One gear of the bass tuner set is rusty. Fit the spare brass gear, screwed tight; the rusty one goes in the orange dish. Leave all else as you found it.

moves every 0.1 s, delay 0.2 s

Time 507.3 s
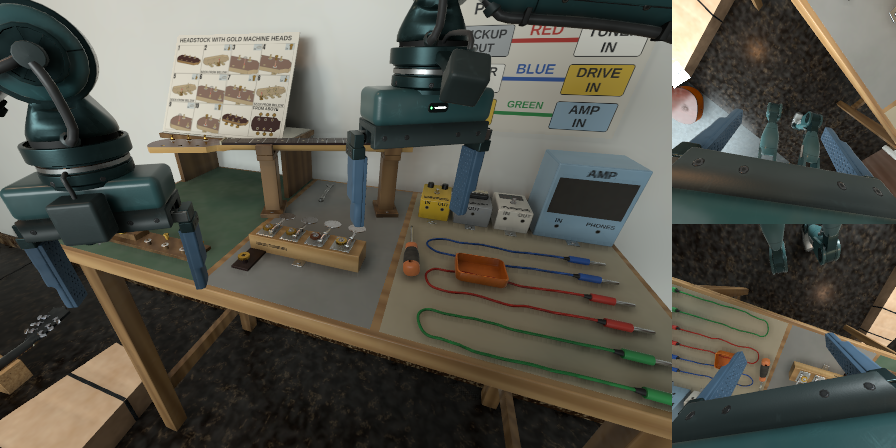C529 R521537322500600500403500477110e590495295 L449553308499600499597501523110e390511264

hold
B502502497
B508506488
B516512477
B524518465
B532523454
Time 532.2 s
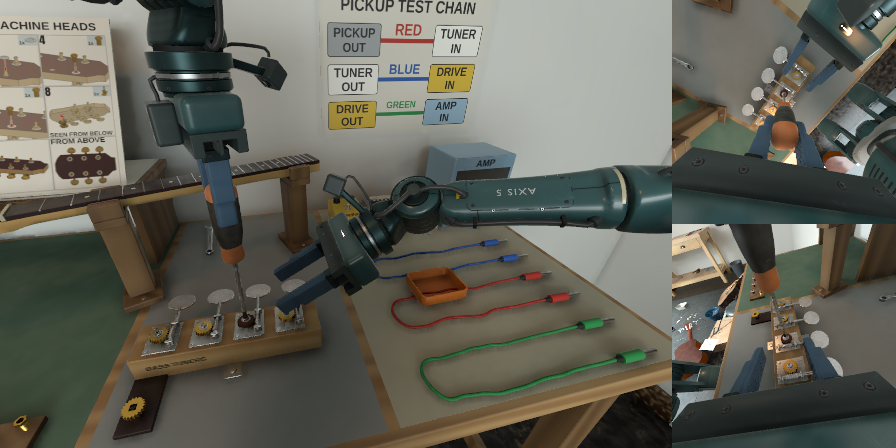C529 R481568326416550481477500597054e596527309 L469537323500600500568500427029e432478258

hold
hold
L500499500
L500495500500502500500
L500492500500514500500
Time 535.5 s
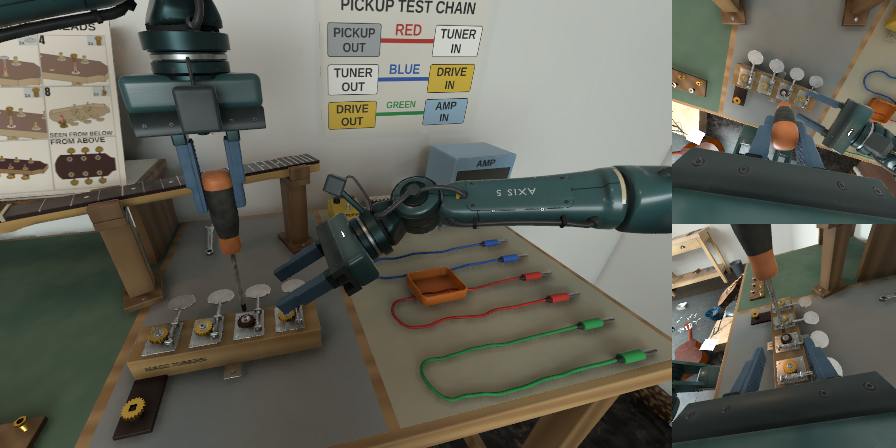C529 R481568326416550481477500597054e596527309 L469534322500600500599500514029e414501276

L499500500500556500500
L500500501501542500500
L500500500501525501500
L500499499500510500500
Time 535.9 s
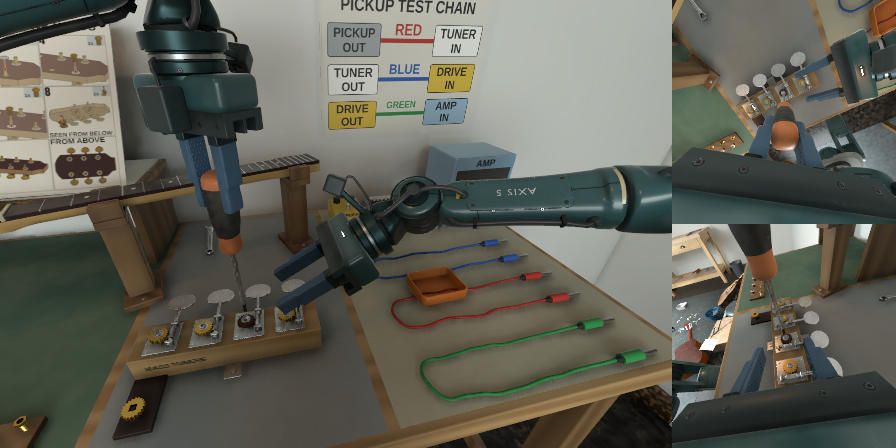C529 R481568326416550481477500597054e596527309 L469534322500600499581500442029e413505278

L500500500500503500500
hold
L500500500500500500500
hold
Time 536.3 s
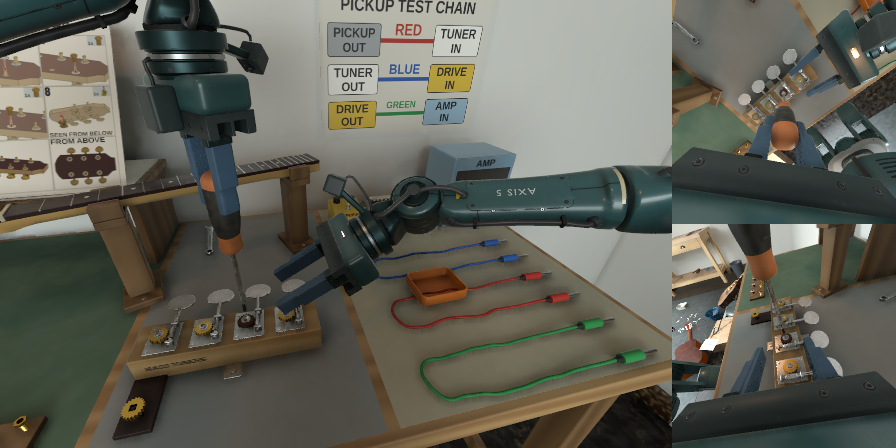C529 R481568326416550481477500597054e596527309 L469534322500600500576500435029e413505279

L500503500
L499507500
L499508500e497501499
L500507500e498500499
L501505500
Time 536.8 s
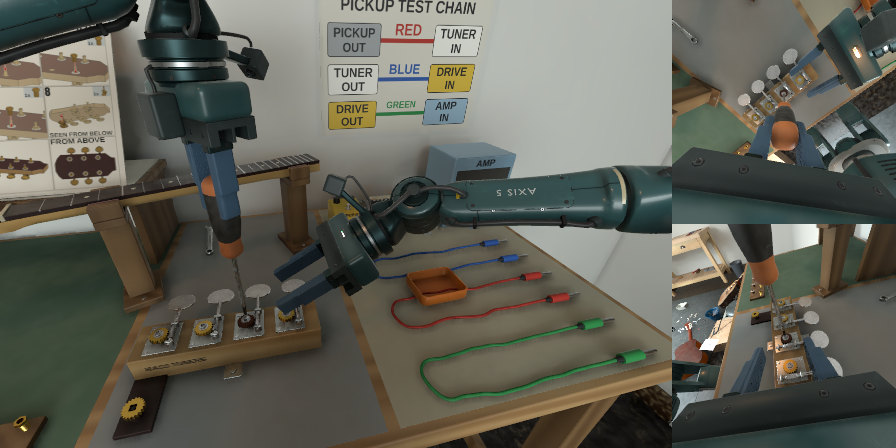C529 R481568326416550481477500597054e596527309 L468536322500600500576500435029e412506279

L500504500500498500500
L500504500500486500500
L500503500500470499500
L501502501500454499500e501492495
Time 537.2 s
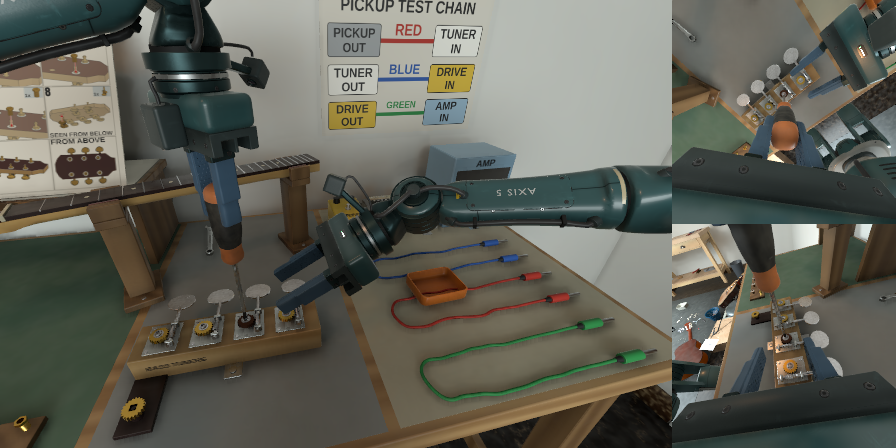C529 R481568326416550481477500597054e596527309 L468538322500600500580500441029e412506279

L501502501499444500500
L501502501499439500500e502487492
L501502501500437500500
L501502500500437499500
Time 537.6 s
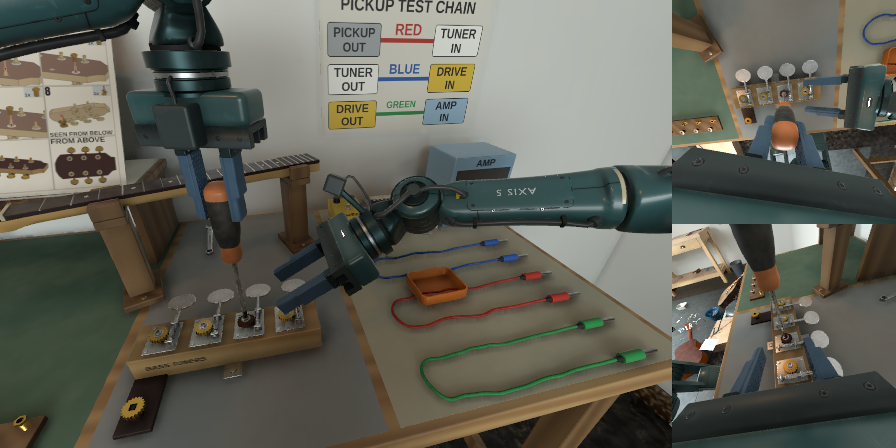C529 R481568326416550481477500597054e596527309 L469537322500600499600500510029e413502276

L501502501500438500500e504487491
L500502501500438500500
L500502501500437500500e506486490
L500502501500438500500
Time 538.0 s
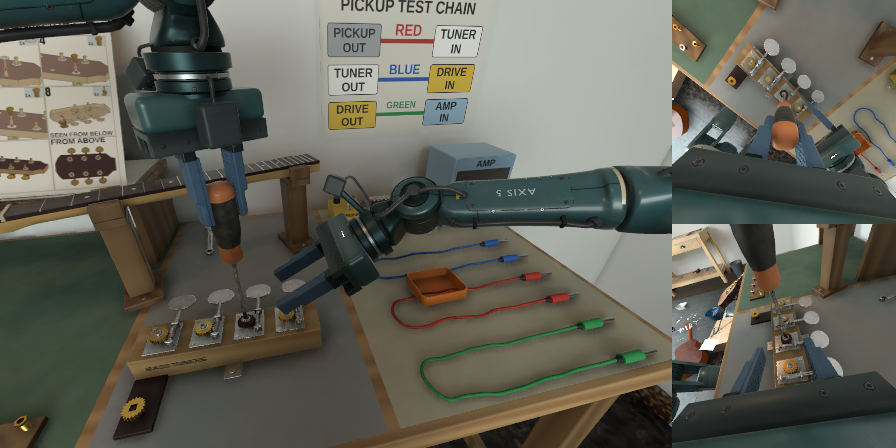C529 R481568326416550481477500597054e596527309 L469537323500600500554500584029e415496273

L500502501500437500500e508485490
L500502501500438500500
L500503500500438500500e510485489
L500503500500438500500
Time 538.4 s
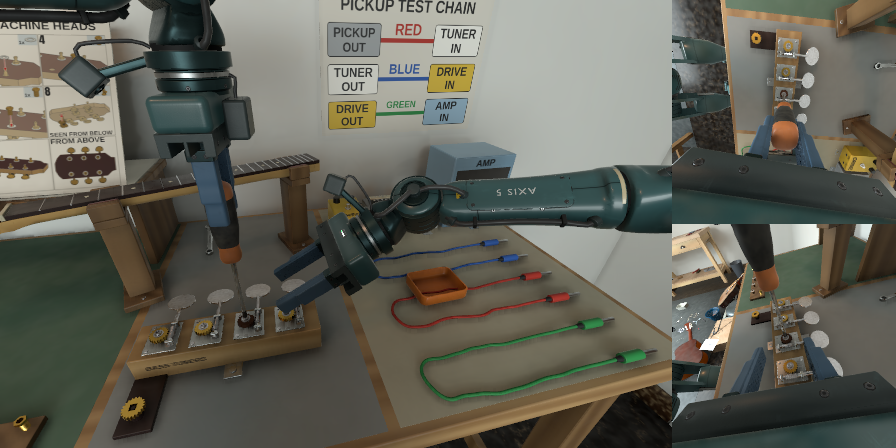C529 R481568326416550481477500597054e596527309 L469537323500600500469500595029e417490269

L500503500500437500500e513485488
L500503500499437500500
L500503500499437500500
L500503500500437500500
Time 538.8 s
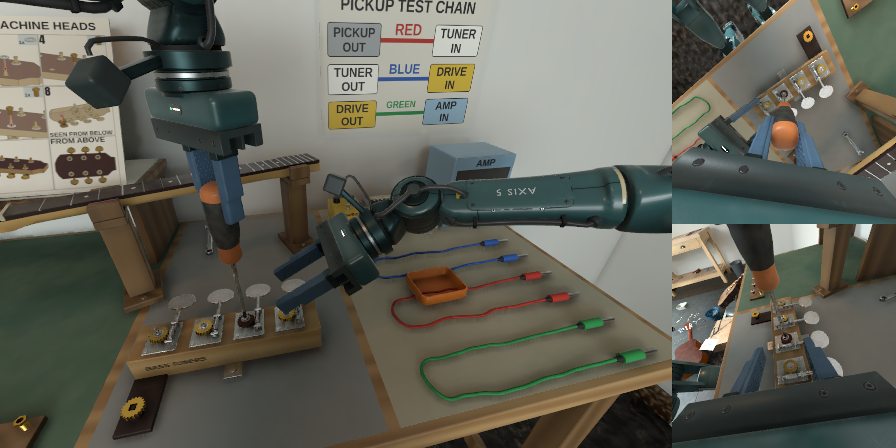C529 R481568326416550481477500597054e596527309 L469537323500600501407500536029e423484264

L500503500500437500500e509493494
L500503500500437500500e503498499
L500503500500437499500e499501501
L500502500500437499500e498501501
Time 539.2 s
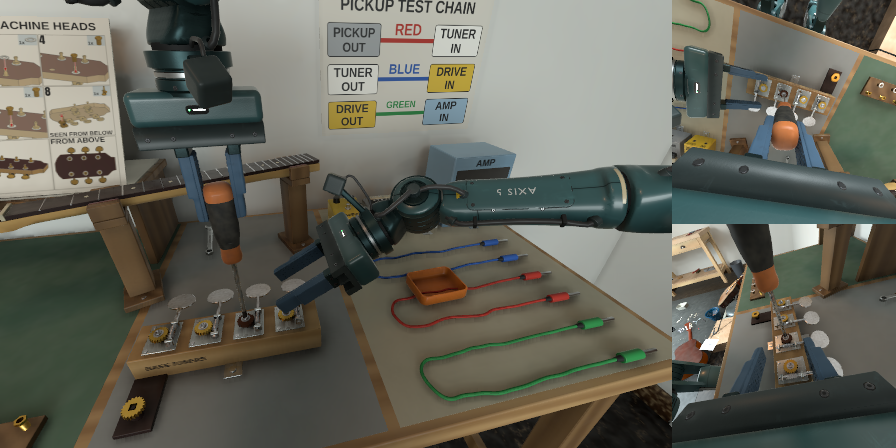C529 R481568326416550481477500597054e596527309 L469537323499600501413500451029e426481262

L500502500500437499500e500500501
L501502500500437500500e500500501
L501502500500437500500e503499499
L501502500500438500500
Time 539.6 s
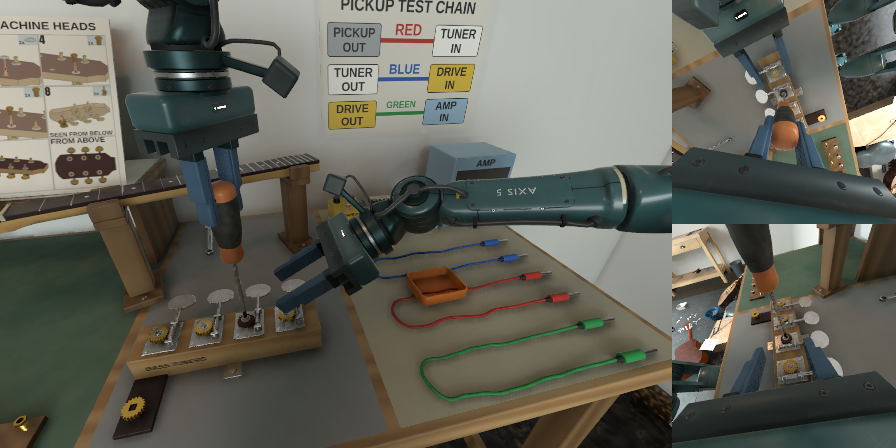C529 R481568326416550481477500597054e596527309 L468537323499600500484500401029e426481262

L500502500500440500500
L501503500500448500500
L500503500500458500500
L500503500500476500500
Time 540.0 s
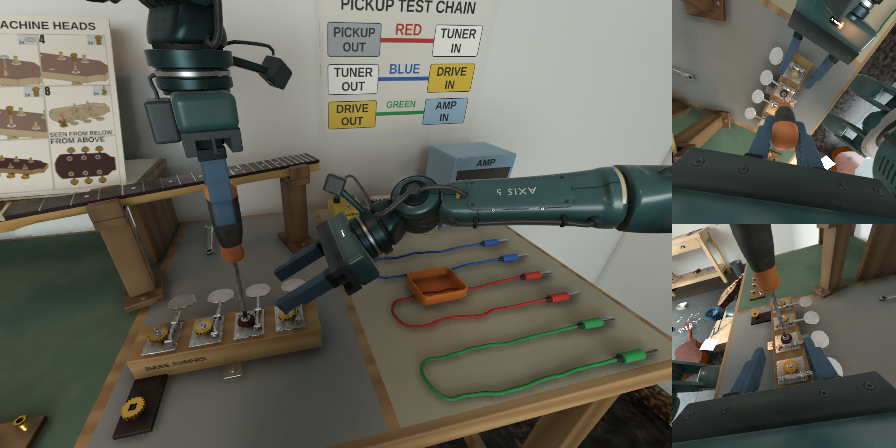C529 R481568326416550481477500597054e596527309 L469537323500600500563500422029e431478259

hold
hold
hold
L500499500
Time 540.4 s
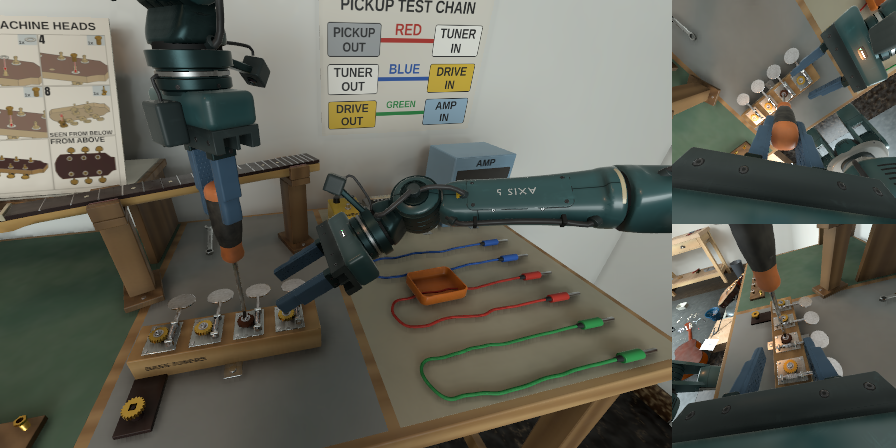C529 R481568326416550481477500597054e596527309 L469537323500600500578500437029e433477258

L500495500500502500500
L500492500500514500500
L500492500500529500500
L500494501500543500500
L500496501500553500500
L500498500500558500500
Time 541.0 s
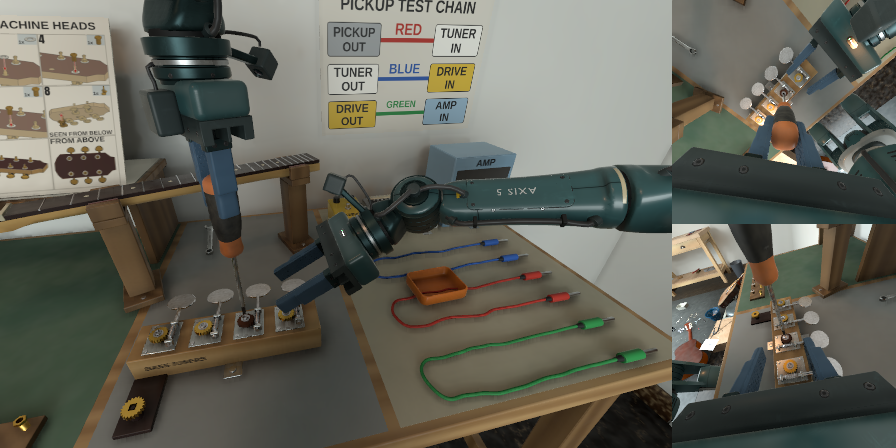C529 R481568326416550481477500597054e596527309 L469534323500600500557500418029e430479260

L500500500500559500500e486510509
L500500500500559500500
L500500501500559500500
L500500501500559500500
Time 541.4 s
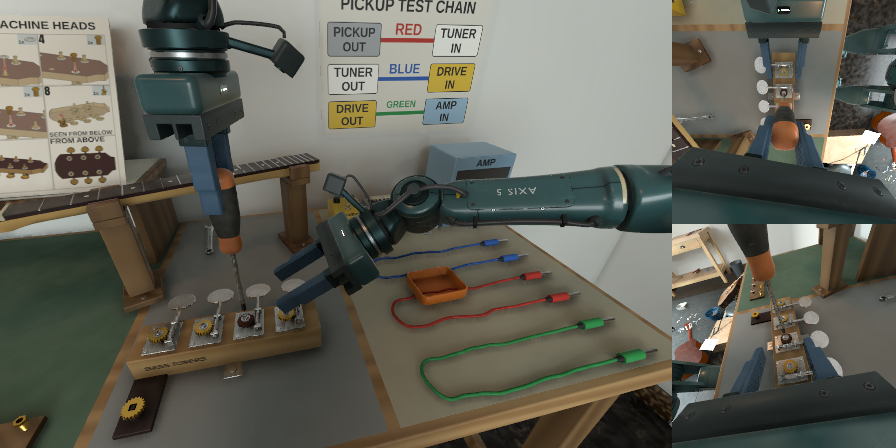C529 R481568326416550481477500597054e596527309 L469534323499600500479500402029e424484264

L500500501500559500500
L500499500500560500500
L500500500500559500500e492511508
L500500500500559500500
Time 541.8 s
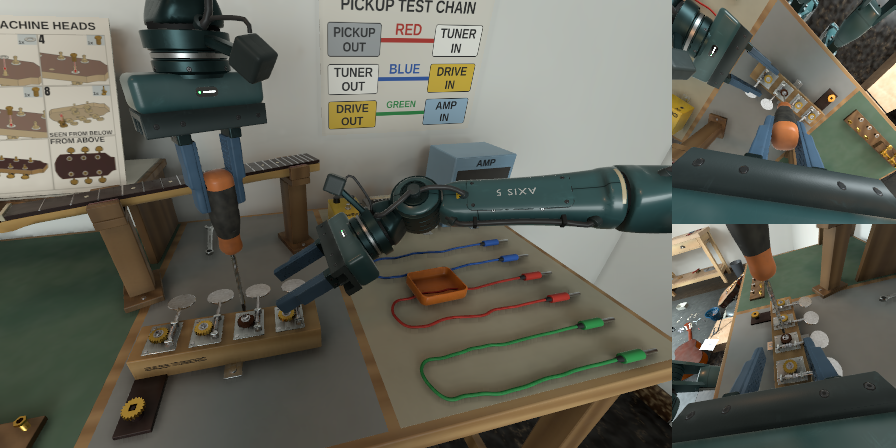C529 R481568326416550481477500597054e596527309 L469534323499600500412499452029e419490268

L501500500500558500500
L501500500500559500500
L501500500500560500500
L500500499500560500500e495512507
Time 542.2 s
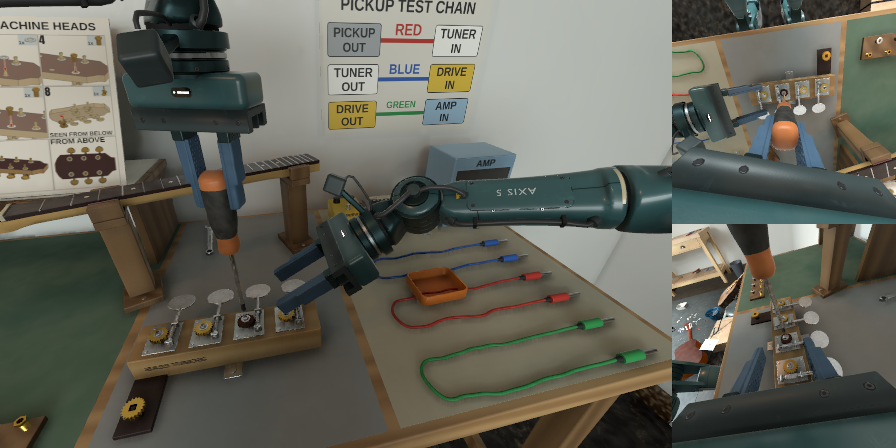C529 R481568326416550481477500597054e596527309 L469534323500600500406500533029e416495272

L500500499500559500500
L500500499500559500500
L501500500500559500500
L500500500500559500500e499504503
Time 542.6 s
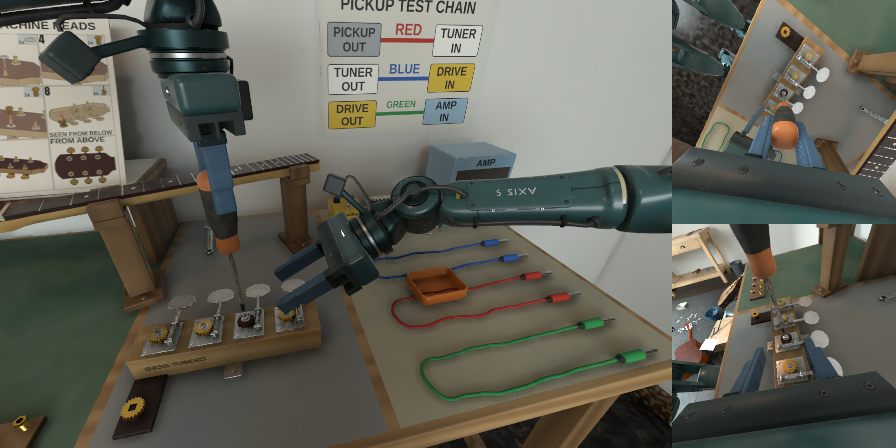C529 R481568326416550481477500597054e596527309 L469534323500600500463500593029e414500276

L500500500500559500500e500500500
L500499499501559500500e500498498
L500500499500559500500e500501500
L500500499500560501500e500498499
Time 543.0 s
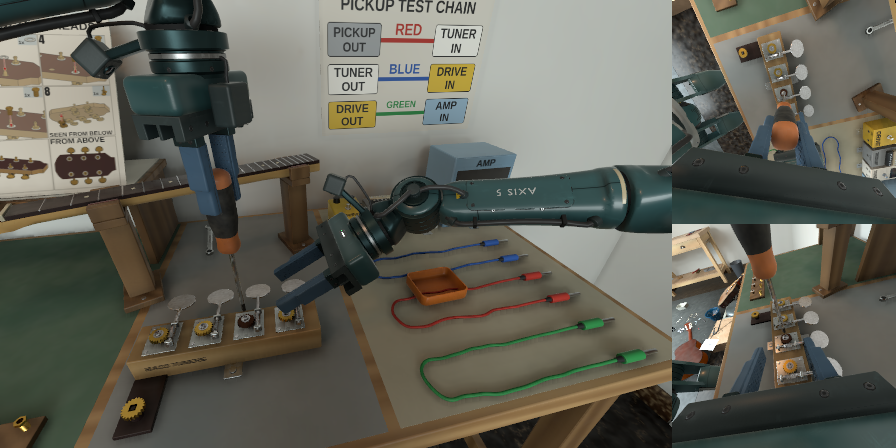C529 R481568326416550481477500597054e596527309 L469534323501600500546500589029e414502276

L500500500500560501500e500500500
L500500499501560500500e500499499
L499500500500559500500e499502500
L499500500500559500500
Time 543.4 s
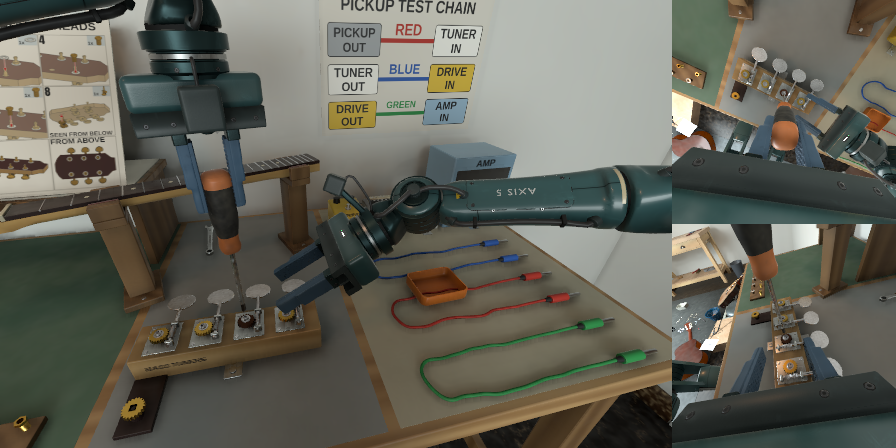C529 R481568326416550481477500597054e596527309 L469534322500600500597500524029e414502276

L499500500500557501500
L500500500501541500500
L500499500500524500500e500502501
L500500500500511500500
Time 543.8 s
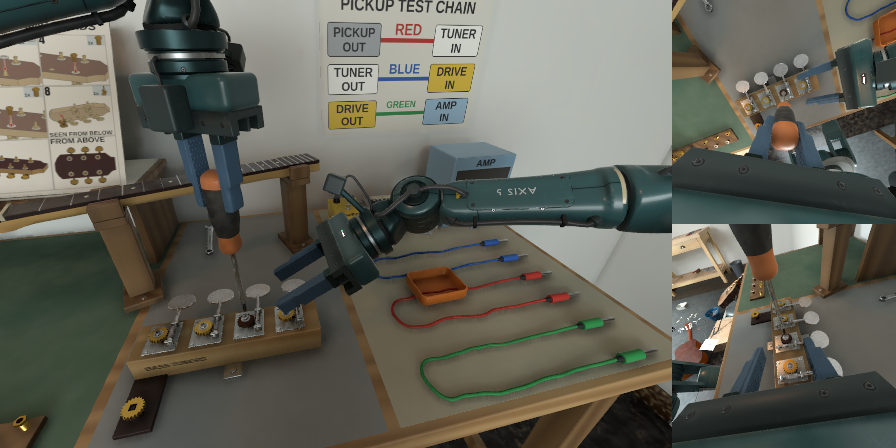C529 R481568326416550481477500597054e596527309 L468534322500600499584500446029e413505278

L500500500
hold
hold
L500503500
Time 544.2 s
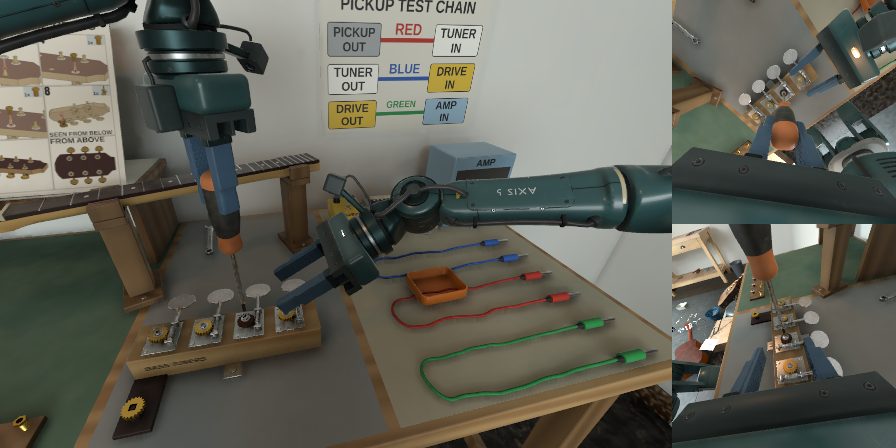C529 R481568326416550481477500597054e596527309 L468534322500600500575500434029e413505278

L500506500
L500508500
L500506500
L500505500
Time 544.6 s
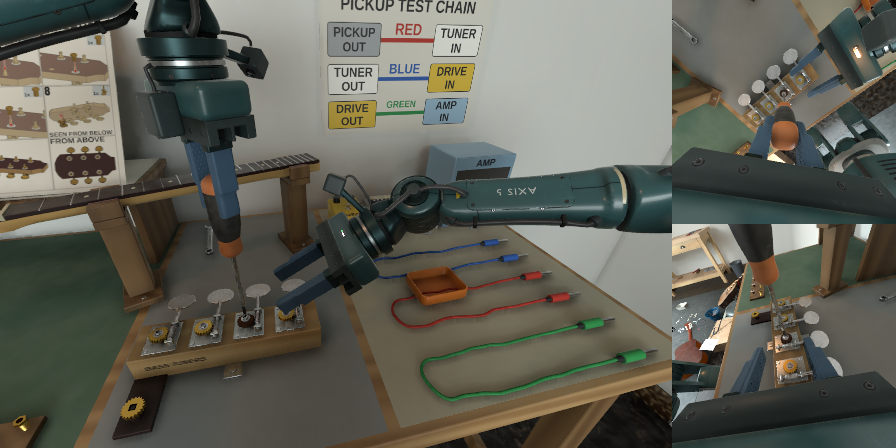C529 R481568326416550481477500597054e596527309 L468536322500600500576500435029e413505278

L500504500500498500500
L500504500500486500500
L500503501500470500500
L501502501500454500500e500491494
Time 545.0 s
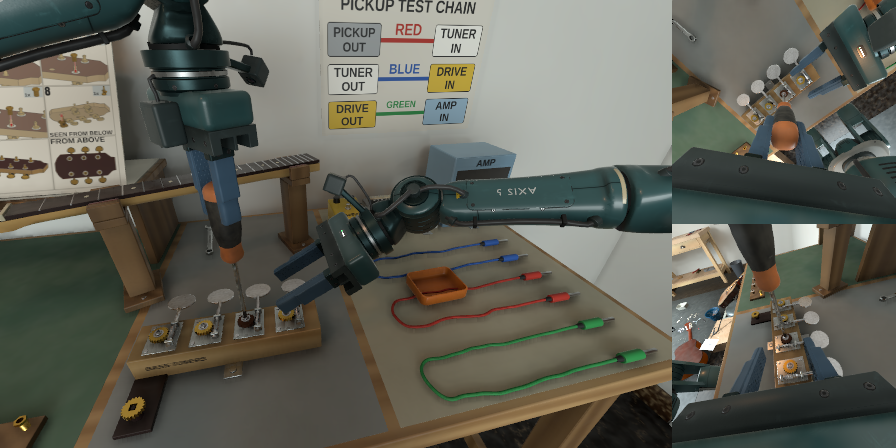C529 R481568326416550481477500597054e596527309 L468537322500600500580500440029e412506279

L501502501500444500500
L501502501500439500500e501487491
L500502501500437499500
L500502501500437499500
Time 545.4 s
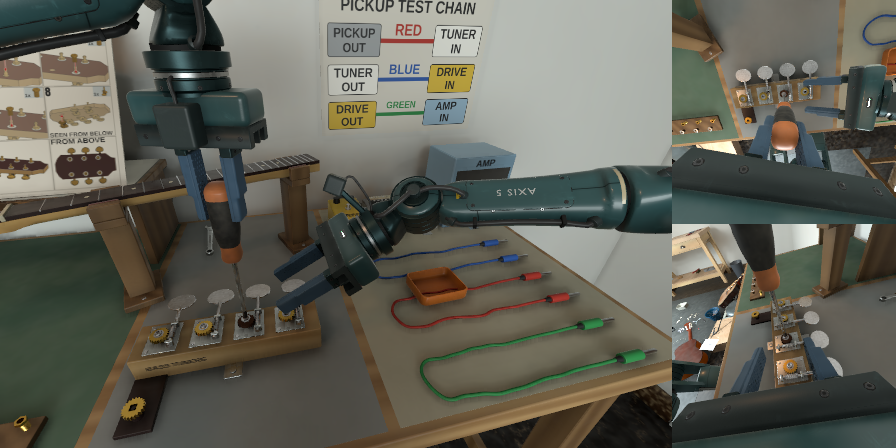C529 R481568326416550481477500597054e596527309 L469537322500600499600500509029e413502276

L501502501500438500500e504487491
L501502501500437500500
L501502501500437500500e506485490
L500502501500437500500
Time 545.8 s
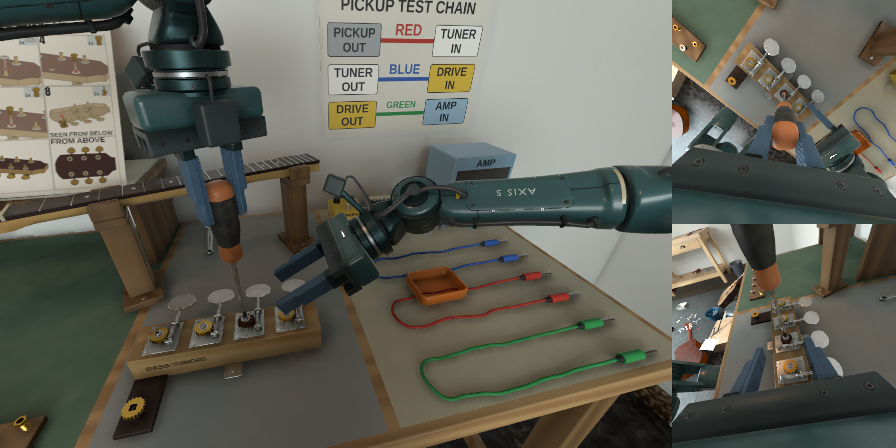C529 R481568326416550481477500597054e596527309 L469537323500600500555500583029e415496273

L500502501500438500500e508485490
L500503501500437500500
L500503501500437500500e510485489
L500503500500438500500
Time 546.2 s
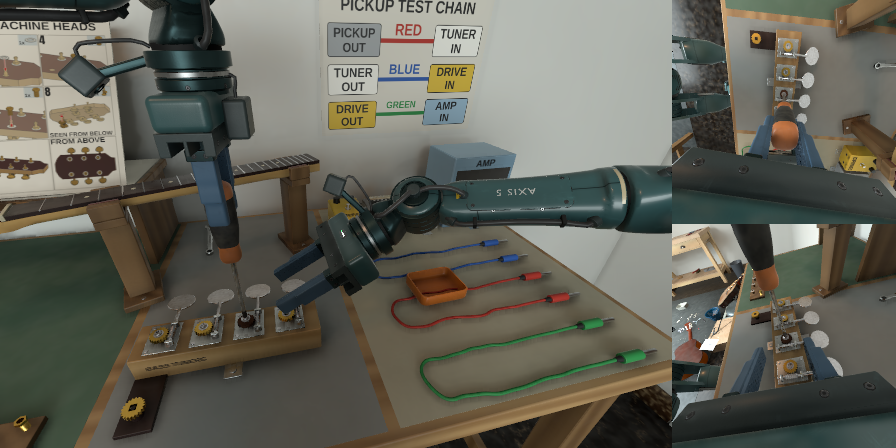C529 R481568326416550481477500597054e596527309 L469537323500600500469500595029e418490269

L500503500500438500500
L500503500500438500500e514486488
L500503500499438500500
L500503500499437500500e512490492
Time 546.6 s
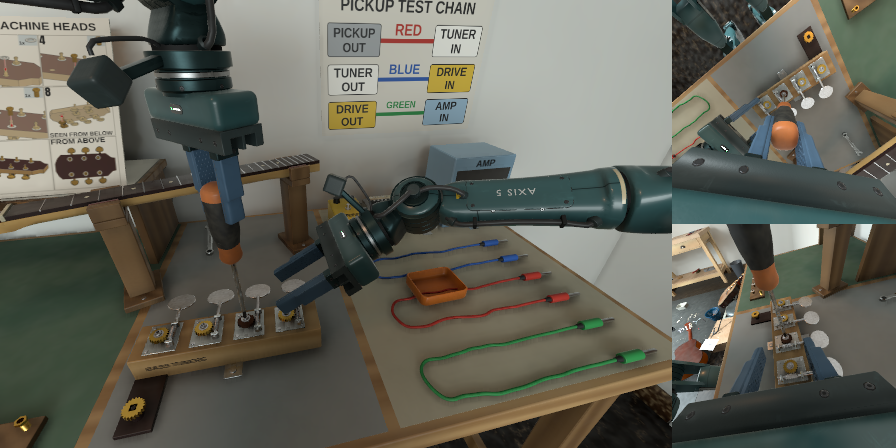C529 R481568326416550481477500597054e596527309 L469537323500600501407499536029e423484264

L500503500500437500500e507494495
L500503500500438499500e503498498
L500503500500437499500e501500500
L500502500500437500500e499501501
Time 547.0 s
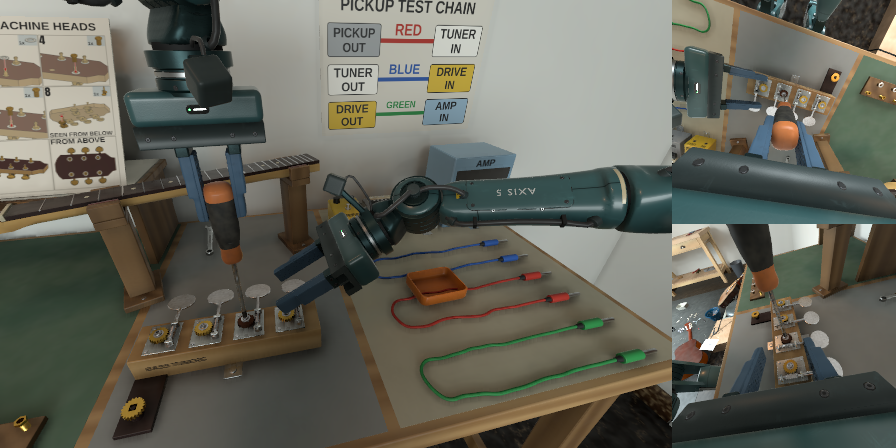C529 R481568326416550481477500597054e596527309 L469537323499600501413500451029e426481262

L500502500500437500500e499500501
L500502500500437499500e499500500
L500502500500437499500e502499499
L501502499500437500500
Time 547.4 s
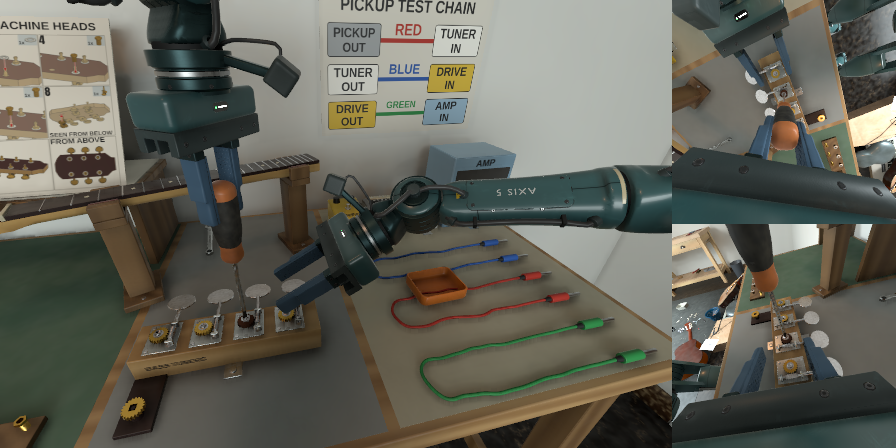C529 R481568326416550481477500597054e596527309 L468537323499600500484500401029e426481262

L501503500500439500500
L501503500500447500500
L501503500500458500500
L501503500500476500500
